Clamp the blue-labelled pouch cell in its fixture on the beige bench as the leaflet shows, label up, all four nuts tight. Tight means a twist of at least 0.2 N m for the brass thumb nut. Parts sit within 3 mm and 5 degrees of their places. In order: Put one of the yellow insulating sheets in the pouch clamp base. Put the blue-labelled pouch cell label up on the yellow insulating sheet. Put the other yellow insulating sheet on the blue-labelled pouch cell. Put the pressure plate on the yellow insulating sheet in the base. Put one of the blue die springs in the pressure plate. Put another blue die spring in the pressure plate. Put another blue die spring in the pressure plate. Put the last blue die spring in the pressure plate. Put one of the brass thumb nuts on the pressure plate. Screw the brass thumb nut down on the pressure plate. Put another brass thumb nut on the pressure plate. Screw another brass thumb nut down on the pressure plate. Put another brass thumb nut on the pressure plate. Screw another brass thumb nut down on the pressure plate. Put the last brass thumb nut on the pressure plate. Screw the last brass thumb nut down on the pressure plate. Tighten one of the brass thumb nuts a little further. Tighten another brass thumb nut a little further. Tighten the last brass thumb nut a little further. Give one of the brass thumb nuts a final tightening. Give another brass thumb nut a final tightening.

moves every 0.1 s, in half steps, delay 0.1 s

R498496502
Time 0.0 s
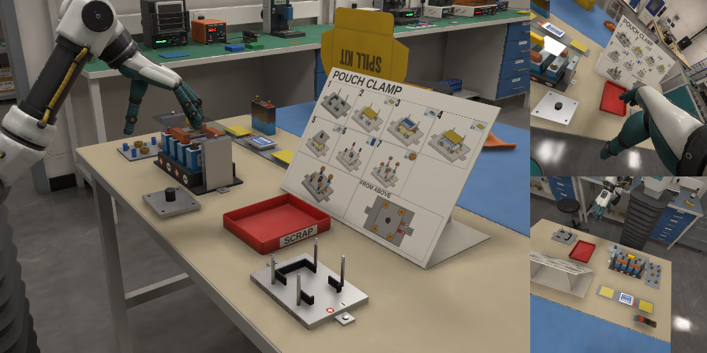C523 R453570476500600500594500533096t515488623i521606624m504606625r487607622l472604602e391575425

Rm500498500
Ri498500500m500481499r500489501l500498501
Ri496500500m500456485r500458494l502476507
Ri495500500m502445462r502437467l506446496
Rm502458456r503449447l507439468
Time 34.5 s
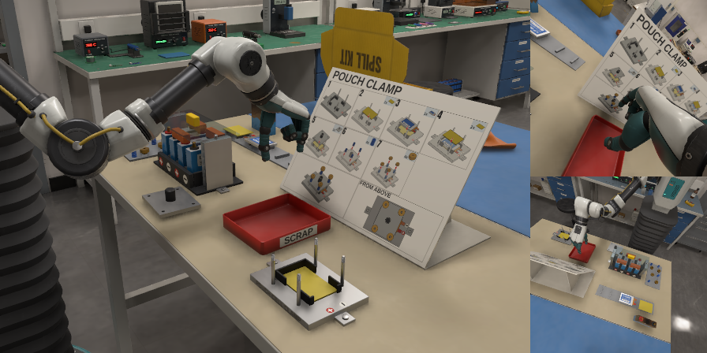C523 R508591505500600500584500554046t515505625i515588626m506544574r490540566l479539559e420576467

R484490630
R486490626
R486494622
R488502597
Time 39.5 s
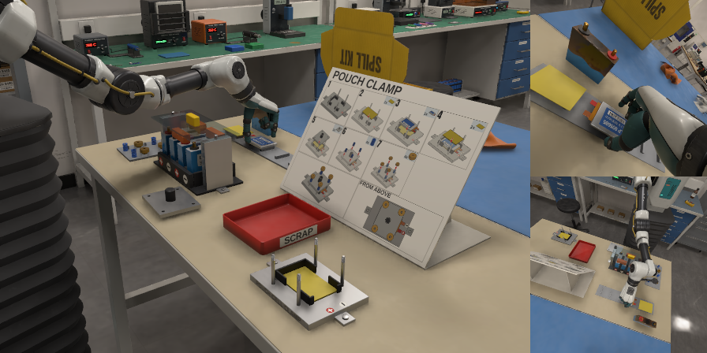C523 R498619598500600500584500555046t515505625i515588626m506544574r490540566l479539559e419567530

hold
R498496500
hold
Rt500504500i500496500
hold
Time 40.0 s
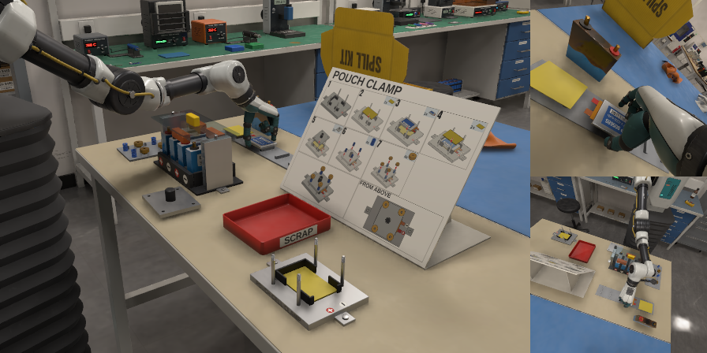C523 R498620598500600500584500555045t515506625i515587626m506544574r490540566l479539559e419566530

Rt500504500i500496500
Rt500503500i500496500
Rt500503500i500496500
Rt500503500i500495500
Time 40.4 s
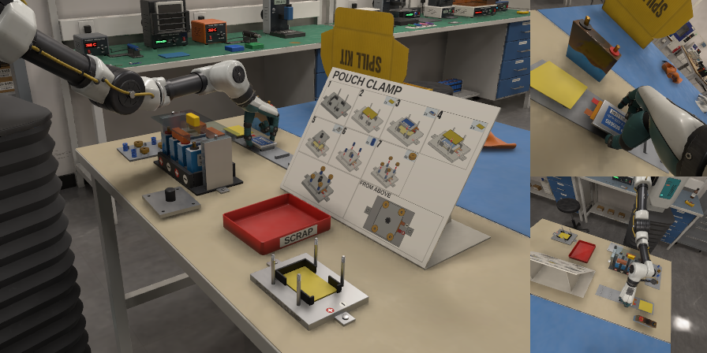C523 R498620598500600500584500555038t515510625i515582626m506544574r490540566l479539559e419566530

Rt500503500i500495500
Rt500504500i500495500
Ri501496500
Rt501510499i501490499m500500497r500501498l500500498
Rt501517498i502484497r500500497
Ri502483497m500500497l501500497
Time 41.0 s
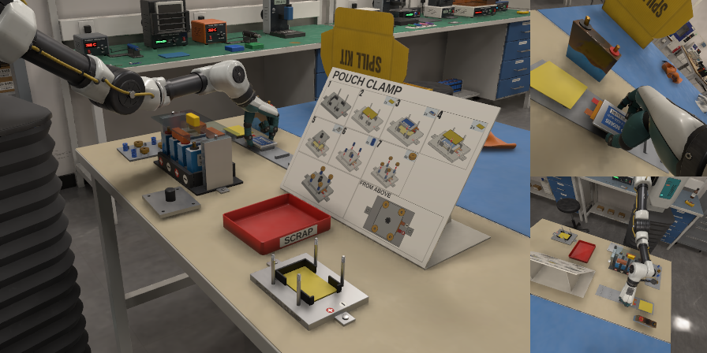C523 R498620598500600500584500555034t515512624i515578625m506544572r490541564l479539558e419566530

R496492498500498500500t501519498i502481497m500500497r500500497
R496476498t501519497m500500497r500500497l501501498
R498456496500496500500m500500497l500500498
R497438482500484500500m500500497r500500497l500500498
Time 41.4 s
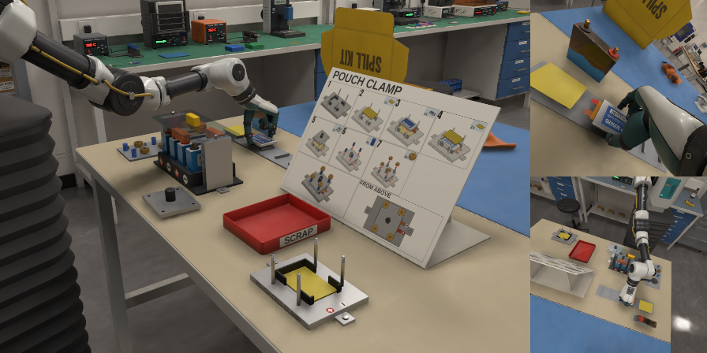C523 R498616597500600500583500556033t515513624i515578626m506544568r490540561l479540555e419567529

R493430464500468500500
R490440449500456500500m500500497r500501497l500501498
R487454441500450500500
R483462433500448502500m500500497l500501498
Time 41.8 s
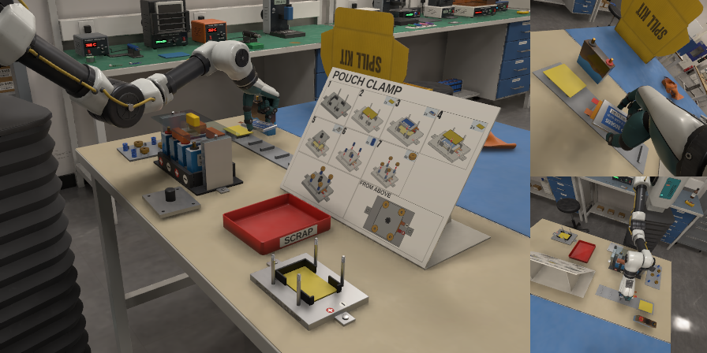C523 R496605588501600500564499577033t515513624i515578626m506544565r490541558l479540553e421574521

R480462431500446502500m500501498r500501499
R480462431500448500500
R481466433498454500500
R484474447498464502500t502518498r499501499l500501499
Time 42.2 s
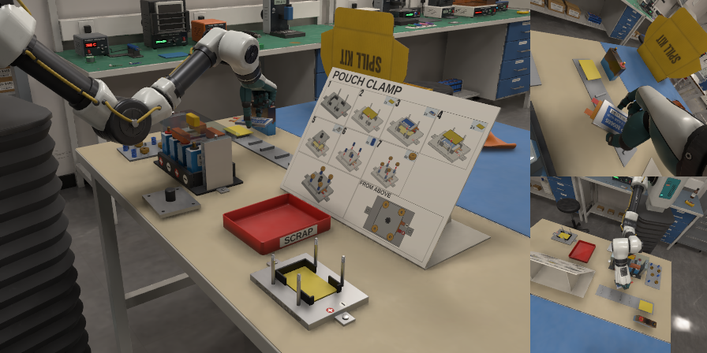C523 R493598575501600501535499594033t515513624i515578626m506545563r490542557l478541551e425578510

R489482463500476502500
R492490481500488502500
hold
hold
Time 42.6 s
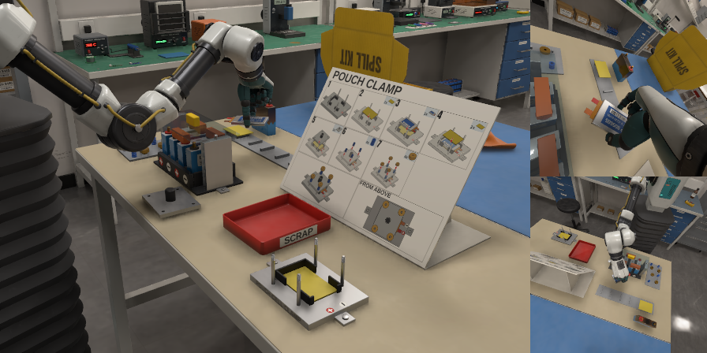C523 R491596568500600500521500598034t516513624i515578626m506545563r490542556l478542551e429578502

hold
R498494498
R498484498e502486498
R498466500e502468500
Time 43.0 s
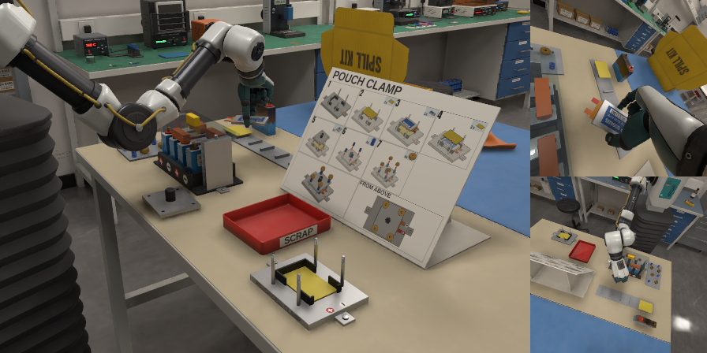C523 R491595568500600500521500598034t516513624i515578626m506545563r490542556l478542551e430578502

R498450500e500454500
R496450500e500450500
R496456500e498452498
R496466500e498458496
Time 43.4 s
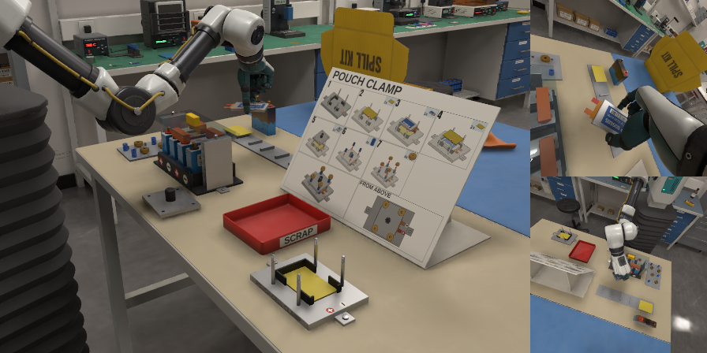C523 R491585568500600500521500598034t516513624i515578626m506545563r490542556l478542551e430568502

Re498476496
hold
hold
R498494500
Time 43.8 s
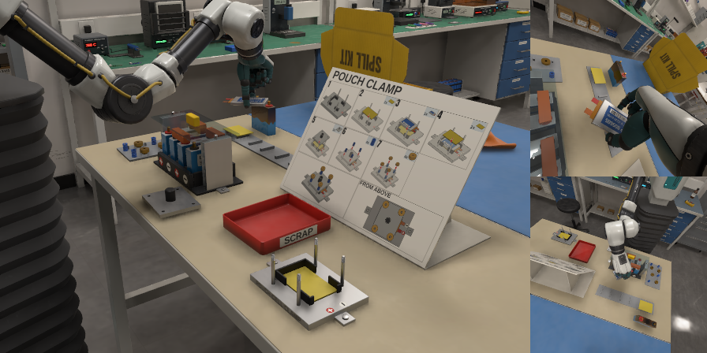C523 R491584568500600500521500598034t516513624i515578626m506545563r490542556l478542551e429565502

hold
hold
B499499501
B498497502
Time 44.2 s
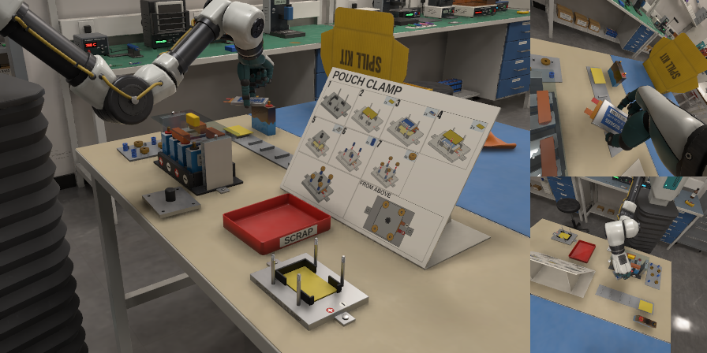C523 R491583568500600500521500598034t516513624i515578626m506545563r490542556l478542551e429565502

B496494504
B494492507
B492489509
B491487510
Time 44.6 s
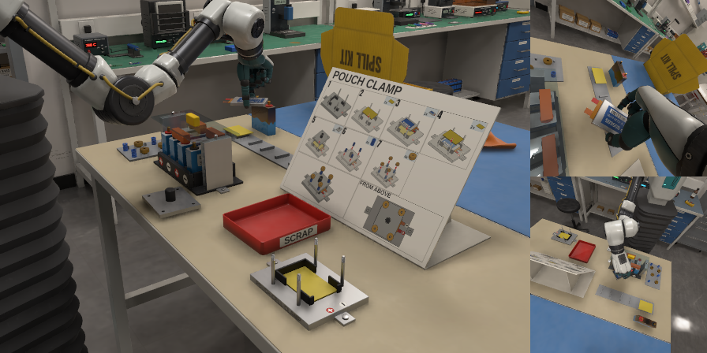C523 R491583567500600500519500598034t516513624i515578626m506545563r490542556l478542551e430565499

B489484512
B487482515
B486480516
B484477518
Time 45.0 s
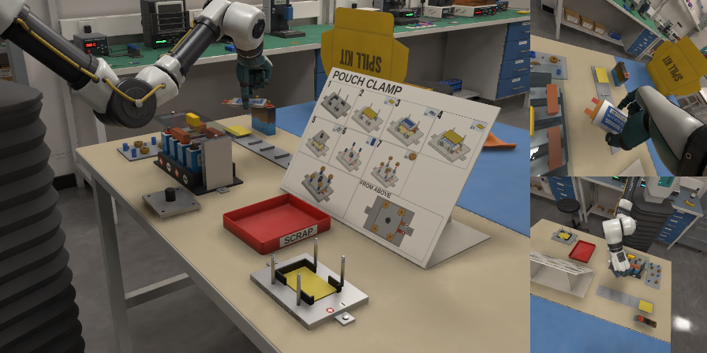C523 R490583564500600500515500599034t516513624i515578626m506545563r490542556l478542551e432565494

B482475520
B481473522
B480471522
B479469524
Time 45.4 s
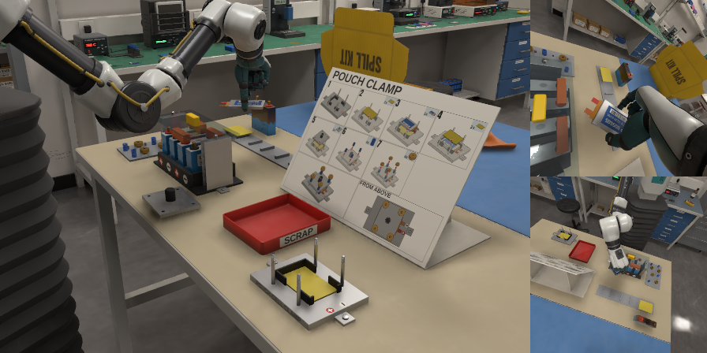C523 R489583560500600500508500600034t516513624i515578626m506545563r490542556l478542551e436565486

B478467525
B477465527
B476464528
Rt500519498r500501500 B475463529
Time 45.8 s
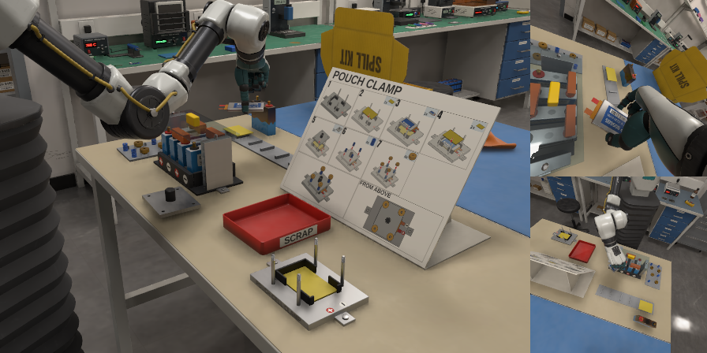C523 R489583554500600500500500600034t516513624i515578626m506545563r490542556l478542551e442565476

B474463530
B473461531
B473460531
B472459531
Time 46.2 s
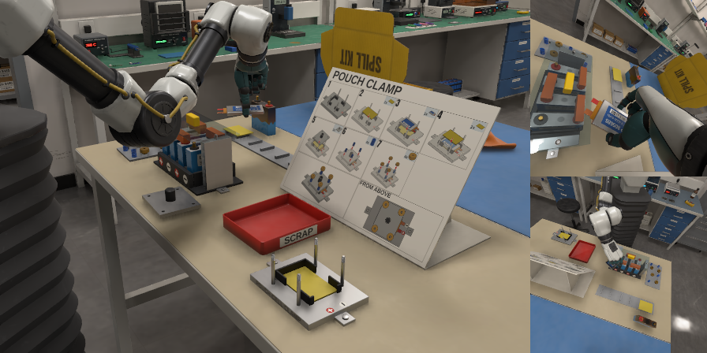C523 R488583547500600500491500600034t515513625i515578626m506545563r490543556l478542551e449565465

B472459532
B472458533
B472458533
B472458532
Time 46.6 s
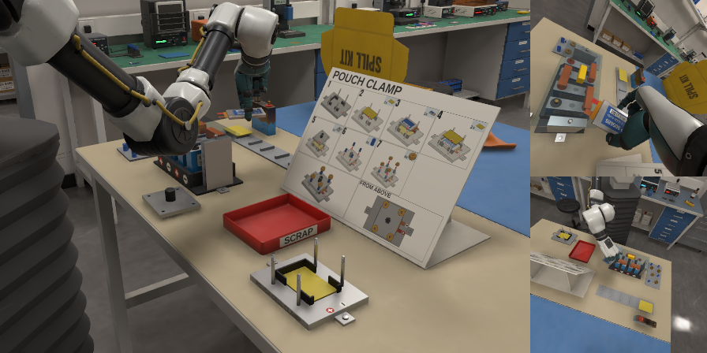C523 R489583540500600500481500598034t515513625i515578626m506545563r490543556l478542551e458565455

B472458532
B472458533
B472459532
B473460531
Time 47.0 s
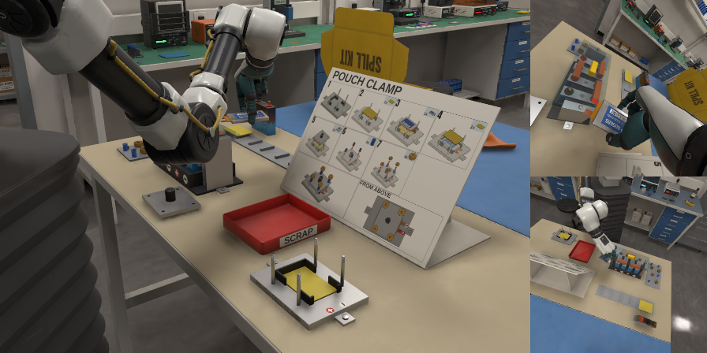C523 R490583533500600500471500596034t515513625i515578626m506545563r490543556l478542551e468565445

B473461531
B474461531
Rt502519497 B475463529
B475464528
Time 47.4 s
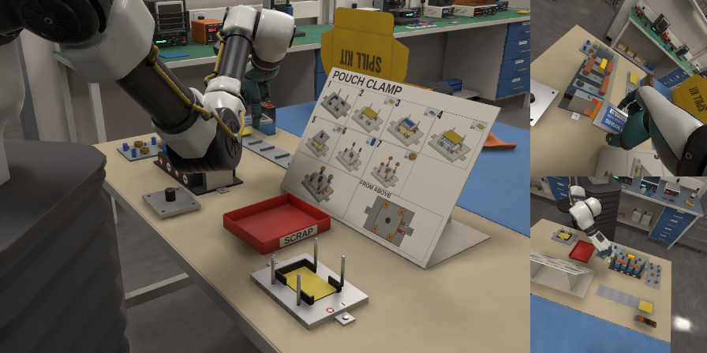C523 R492583527500600500462500593034t515513625i515578626m506545563r490543556l478542551e477565437

B476465527
B477466526
B478468525
B480471524
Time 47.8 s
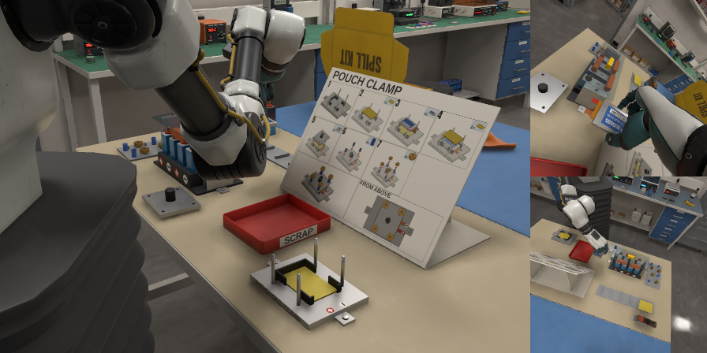C523 R494583521500600500455500589033t515513625i515578626m506545563r490543556l478542551e487565430

B481472522
B482474520
B483476519
B485479517
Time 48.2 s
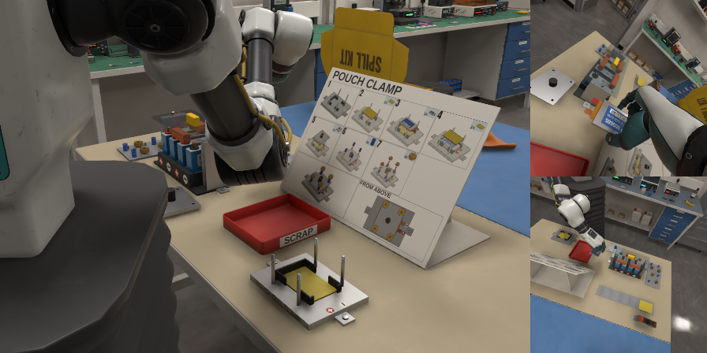C523 R496583517500600500450500586033t515513625i515578626m506545563r490543556l478542551e494565426

B487481515
B488483514
B490485512
B492488509
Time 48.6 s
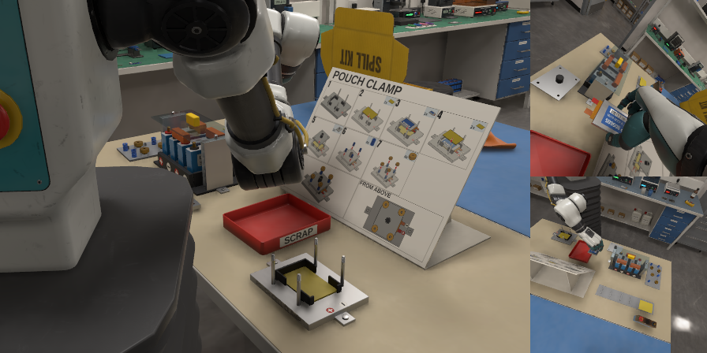C523 R497583514500600500446500584033t515513625i515578626m506545563r490543556l478542551e499565424

B493491507
B495493506
B497495504
hold
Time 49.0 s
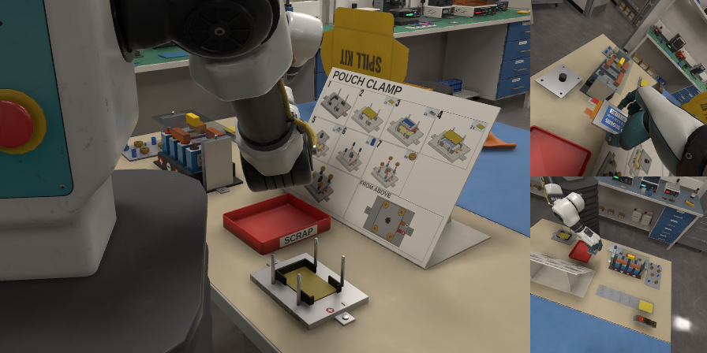C523 R498583513500600500444500583033t515513625i515578626m506545563r490543556l478542551e502565422

hold
hold
R496500476500488500500
R494506448500472500500
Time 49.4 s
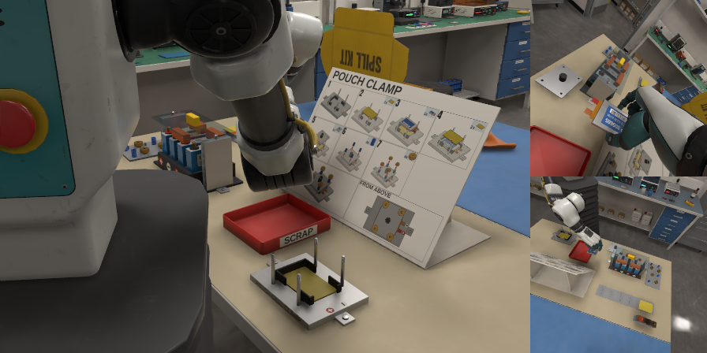C523 R497583512500600500442500581033t515513625i515578626m506545563r490543556l478542551e503565421

R493512418500458500500
R494514400500446500500
R499518386500440500500
R502518381500438500500
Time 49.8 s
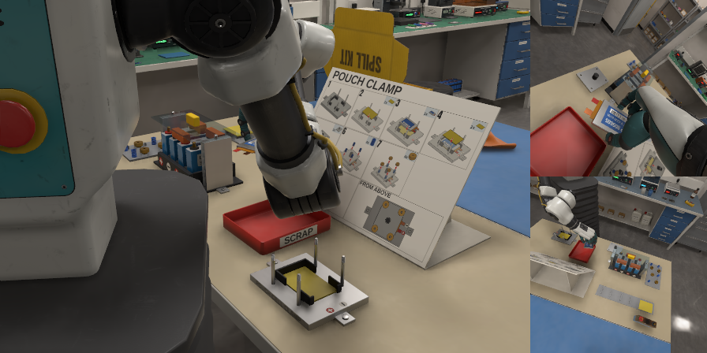C523 R497587492500600501416500555033t515513625i515578626m506545563r490543556l478542551e514571409

R508520379498438500500
R512520379498438500500
R520520376498438500500
R526518377498438502500
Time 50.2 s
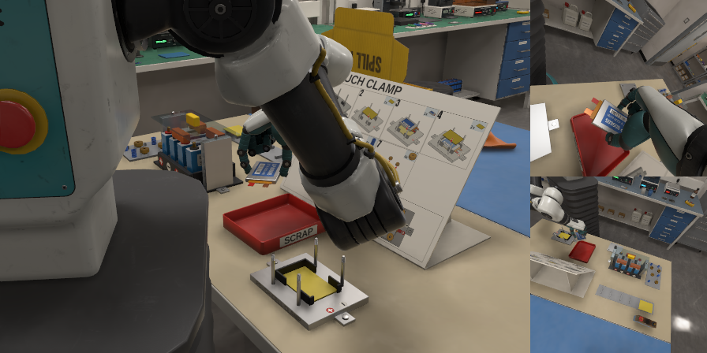C523 R500592466501600501401501512033t515513625i515578626m506545563r490543556l478542551e531570392

R534518379496438502500
R538518381498440500500
R545520382498440500500
R547526388498442500500
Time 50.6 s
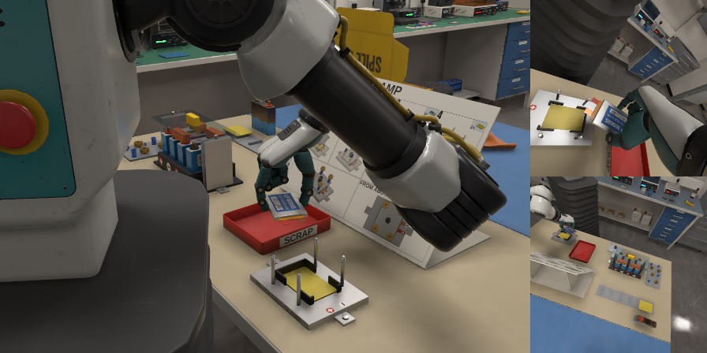C523 R508597441501600501405501468033t515513625i515578626m506545563r490543556l478542551e552556376

R537546417498454500500
R526566446498470500500
R512566475498484500500
R503550492498494500500
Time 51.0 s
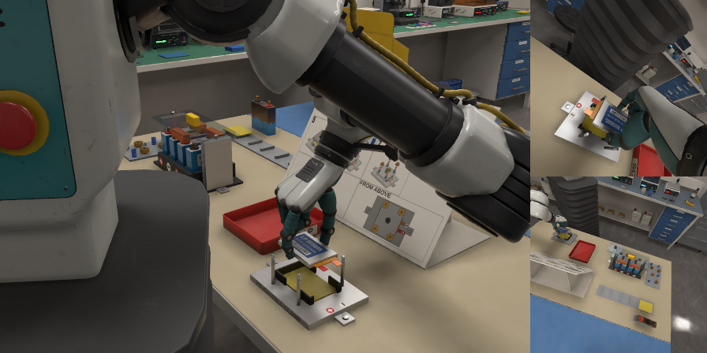C523 R515609427500600501416500446033t515513625i515578626m506545563r490543556l478542551e553555368

R498526500
hold
hold
hold
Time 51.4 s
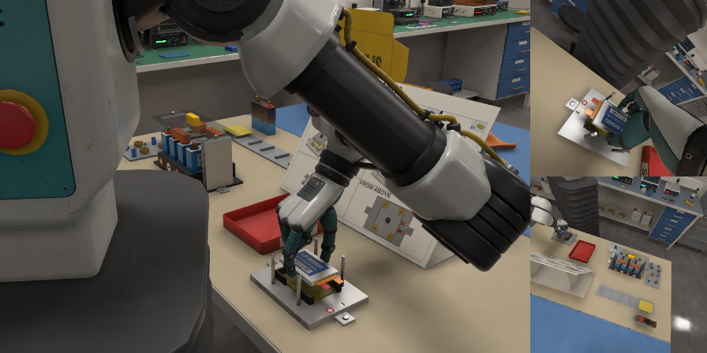C523 R515613427500600500416500445033t515513625i515578626m506545563r490543556l478542551e550559367

hold
hold
R498498504
hold
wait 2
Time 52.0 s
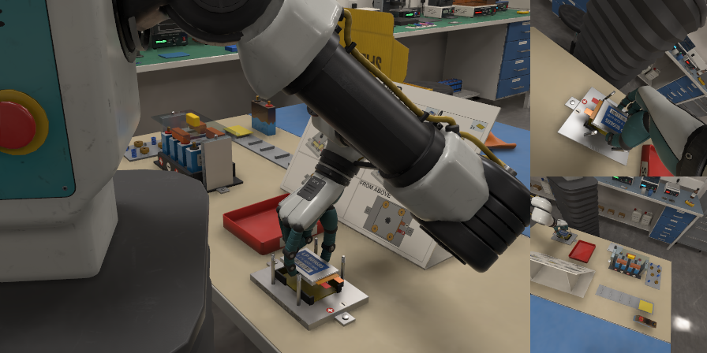C523 R515613428500600500416500445033t515513625i515578626m506545563r490543556l478542551e549560368

R496500500
R494502498
R494504498
R496506498
R498506500
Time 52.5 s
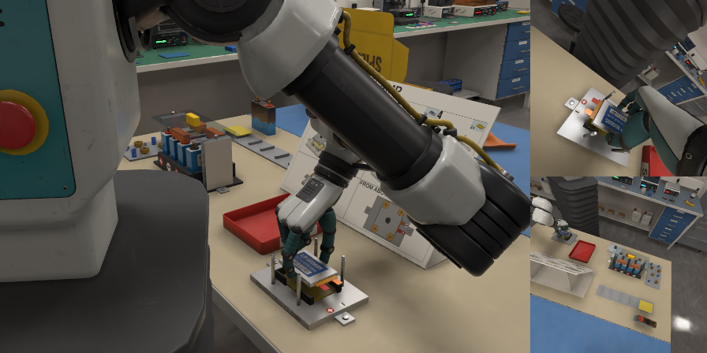C523 R514614428500600500416500446033t515513625i515578626m506545563r490543556l478542551e548561367

R498506500
R498508500
R498508500
R498506500
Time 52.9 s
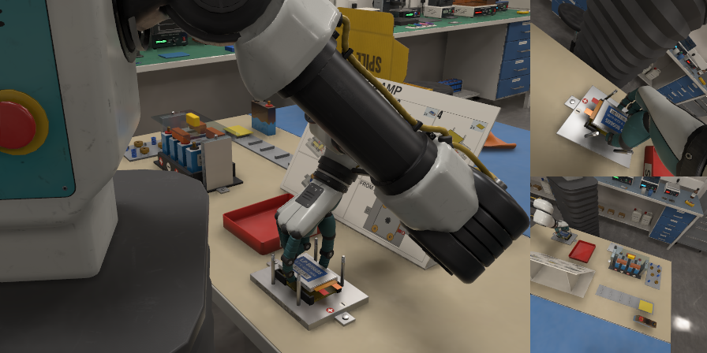C523 R514616427500600500416500445033t515513625i515578626m506545563r490543556l478542551e546563367

R498506500
R498508500
R498508500
R498506500
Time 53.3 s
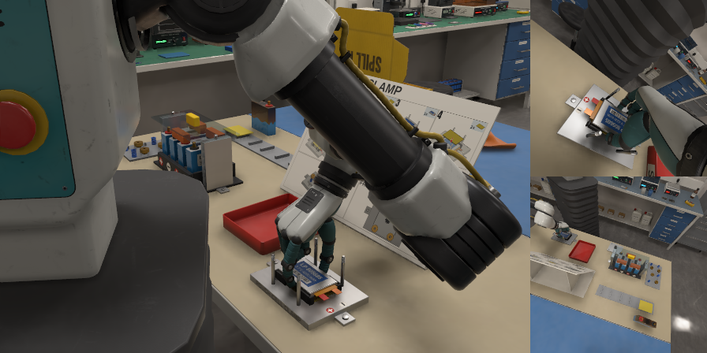C523 R514619427500600500416500446033t515513625i515578626m506545563r490543556l478542551e544565367

R498506500
R498504500
hold
R498498500
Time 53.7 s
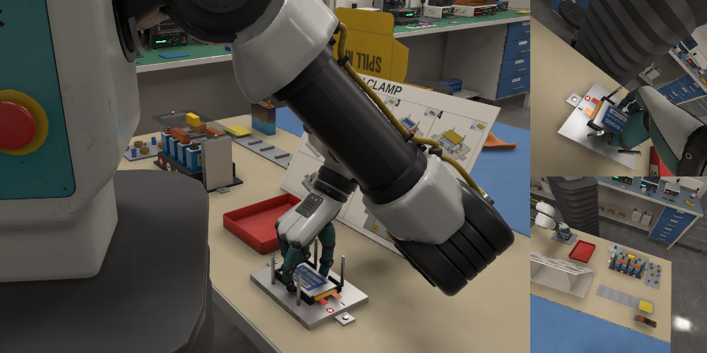C523 R514620427500600500416500445034t515513625i515578626m506545563r490543556l478542551e543566367

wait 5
Rt501512499i501488499
Rt500503500i500497500
Rt500498500i500502500
Rt500497500i500504500
Rt500494500i500507500m500500501r500500501l500500501
Rt500492500i500510500m500499505r500498503l500499504
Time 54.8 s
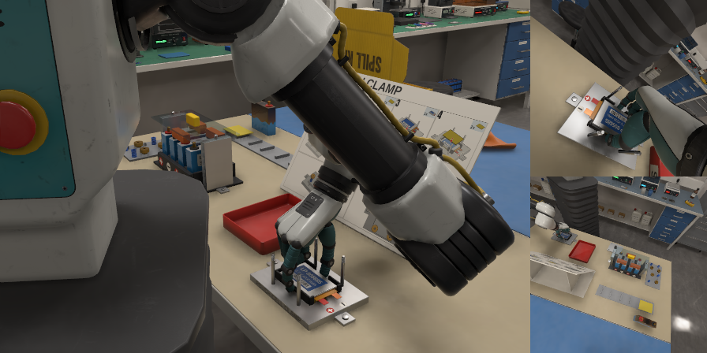C523 R514620427500600500416500445038t515510625i515581626m506545563r490543556l478542551e543566367

Rt500495499i500510499m500498507r500499503l501497504
Rt500499499m500499508r500498506l500499504
Rt500501500i500500499m500500506l500500502
Ri500497500r500500504l500500502
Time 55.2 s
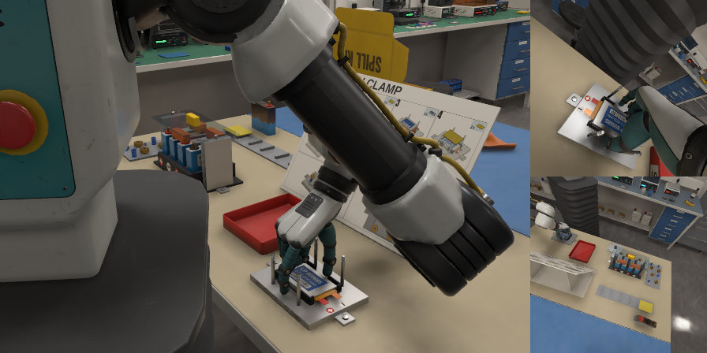C523 R514620427500600500416500446048t515505624i515591625m506543571r490541561l478540555e543566367

Rm500500502r500500502l501500502
Rr500500502
R498490502l501500502
R498470502r500500502
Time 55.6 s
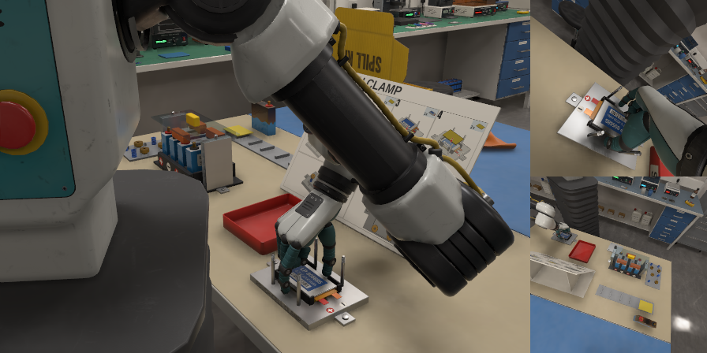C523 R514620427500600500416500446046t515505625i515588625m506543574r490541565l479540557e544565367

R498446502500502500500
R498418504500504500500l500499501
R495408514500512500500
R489430539500532500500
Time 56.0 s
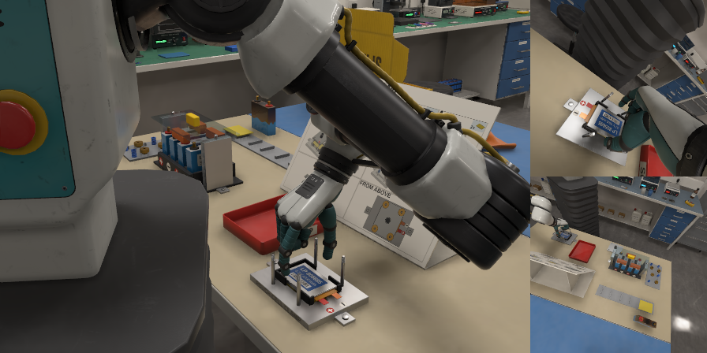C523 R514607428500600500415501447046t515505625i515588625m506543574r490541566l479539559e556551370

R485460563500548500500
R486484575500556502500
R492494577500556502500
R498496576500556500500
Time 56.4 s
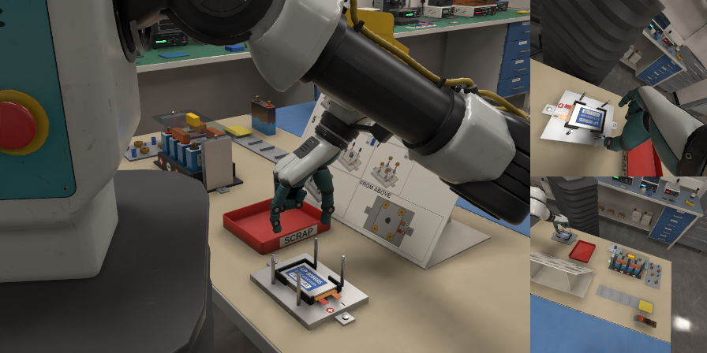C523 R512599441500600500402500480046t515505625i515588625m506543574r490541566l479539559e555552374

R504496578502556500500
R508498580502556500500
R515498581502558498500
R518498579502556498500
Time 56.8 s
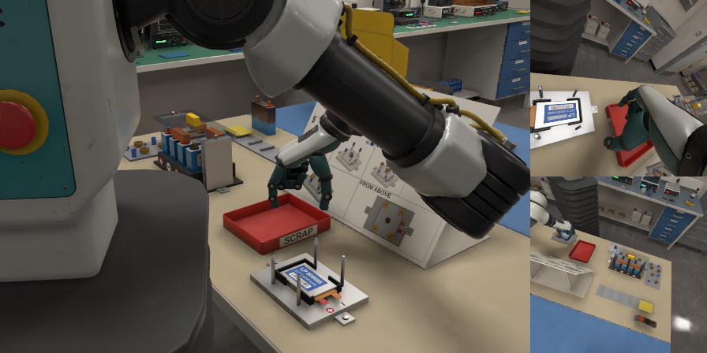C523 R514599458500600499402500522046t515505625i515588625m506543574r490541566l479539559e549558379

R524496578502556500500
R530496576502556500500
R536498571502556498500
R538498569502556498500
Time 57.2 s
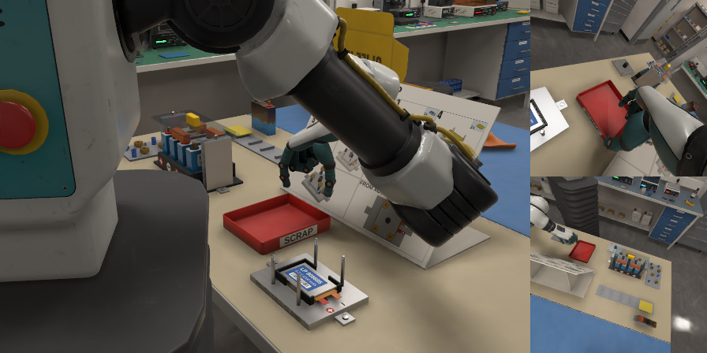C523 R520599475499600500419500559046t515505625i515588625m506543574r490541566l479539559e543563385

R537496559502550498500
R529496542500536498500
R520498526500524498500
R509498511
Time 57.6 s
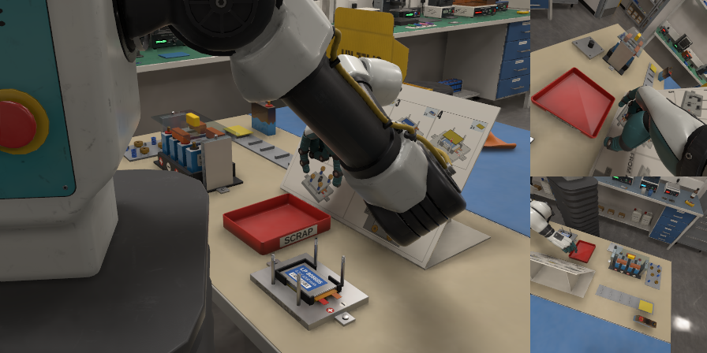C523 R527599486499600499442500582046t515505625i515588625m506543574r490541566l479539559e539565390

R500498502502504498500
R498496498
hold
hold
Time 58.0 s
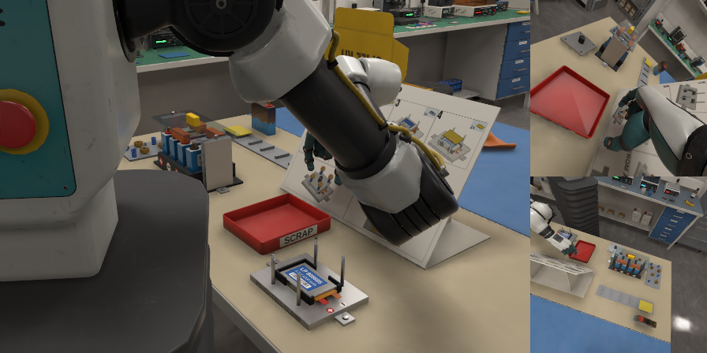C523 R528599487500600500445500584046t515505625i515588625m506543574r490541566l479539559e539565390

R498498498 B503502499
B508505498
B513509497
B518513496
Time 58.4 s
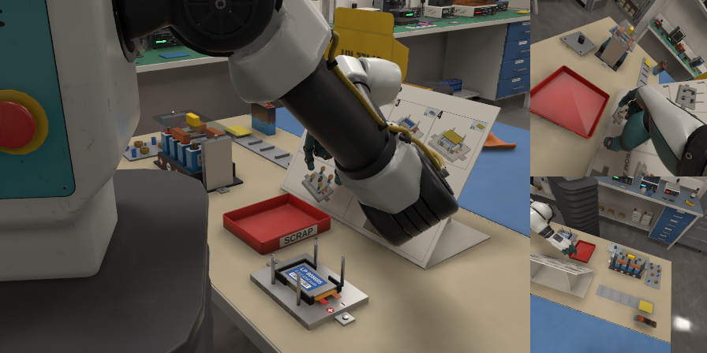C523 R527599488500600500446500584046t515505625i515588625m506543574r490541566l479539559e536566392

B523516495
B527518494
B531521494
B535524493
